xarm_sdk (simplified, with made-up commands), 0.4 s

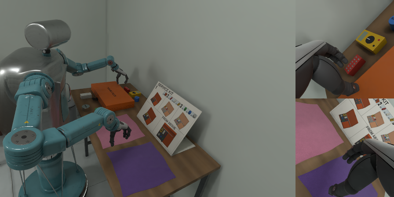R 421 -310 117, 0 0 -100, 82 57 0, 70, tips 15 4 124, 21 89 125, 4 90 125. L 549 452 94, -1 -1 -100, -99 -17 1, 54, tips 16 -12 125, 21 -81 125, 4 -81 125. Base. Camera 305 -983 730, 30 83 -47, 95 -27 12
right.set_servo_cartesian([420.8, -309.9, 117.4, -179.9, 0.1, 124.7])
right.set_gripper_position(623)
right.move_thumb(14.8, 4.1, 124.5)
right.move_index(21.2, 89.5, 125.5)
right.move_middle(4.1, 89.5, 125.3)
left.set_servo_cartesian([548.9, 452.2, 94.0, 179.4, -0.3, -80.4])
left.set_gripper_position(477)
left.move_thumb(15.5, -12.0, 124.5)
left.move_index(20.8, -80.6, 125.5)
left.move_middle(4.2, -81.1, 125.4)
base.move(0.0, 0.0, 0.0)

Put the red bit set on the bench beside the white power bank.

right.set_servo_cartesian([421.0, -310.0, 117.3, -179.9, 0.1, 124.7])
right.set_gripper_position(619)
right.move_thumb(14.7, 4.1, 124.4)
right.move_index(21.2, 88.9, 125.3)
right.move_middle(4.1, 89.4, 125.3)
left.set_servo_cartesian([595.3, 466.1, 94.1, 180.1, 0.0, -67.5])
left.move_thumb(15.6, -12.1, 124.5)
left.move_index(20.7, -80.6, 125.5)
left.move_middle(4.3, -81.2, 125.4)
base.move(0.0, 0.2, 0.0)
